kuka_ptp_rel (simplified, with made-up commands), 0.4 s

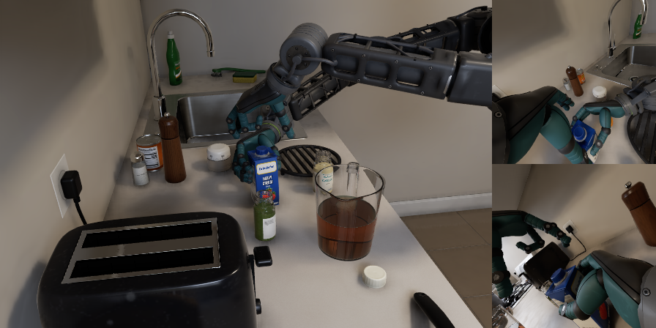R joints 81 2 -108 33 17 30 155, 741 120 87, -15 95 -28, 99 16 3, 47, tips 20 12 124, 22 74 126, 4 74 125, -12 73 122. L joints 96 24 -86 51 101 -62 7, 735 120 174, -13 -21 -97, -91 40 4, 96, tips 15 12 123, 23 -106 124, 6 -105 126, -10 -40 66. Torso joints 399. Camera 841 946 525, -7 -89 -45, -99 10 -5

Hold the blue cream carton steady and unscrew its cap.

R: PTP_REL {A1 0.15, A2 1.13, A3 0.38, A4 2.31, A5 0.10, A6 -1.15, A7 -0.62}
R: GRIP(31.9)
L: PTP_REL {A1 -0.01, A2 0.05, A3 -0.01, A4 0.12, A5 -0.02, A6 0.02, A7 0.07}
